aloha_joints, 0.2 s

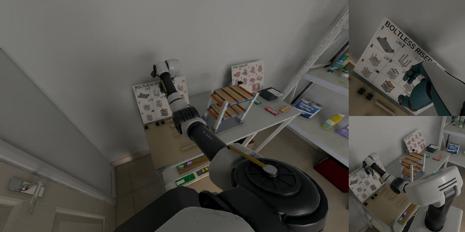R joints 60 13 54 10 -84 -2, 667 -348 253, -11 5 -99, 99 -8 -12, 35, tips 15 22 124, 23 72 125, 6 72 125, -10 40 66, -21 39 59. Torso joints 457. Base. Camera 62 -48 712, 59 -37 -71, -53 -85 0
[1.051, 0.221, 0.941, 0.181, -1.471, -0.042, 0.36, 0.015, 0.022, 0.124, 0.023, 0.072, 0.125, 0.006, 0.072, 0.125, -0.010, 0.040, 0.066, -0.021, 0.039, 0.059, 0.457, 0.000, 0.000, 0.000]

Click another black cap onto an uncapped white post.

[0.977, 0.145, 0.980, 0.099, -1.418, 0.018, 0.36, 0.015, 0.022, 0.124, 0.023, 0.072, 0.125, 0.006, 0.072, 0.125, -0.010, 0.040, 0.066, -0.021, 0.039, 0.059, 0.457, 0.000, 0.000, 0.000]
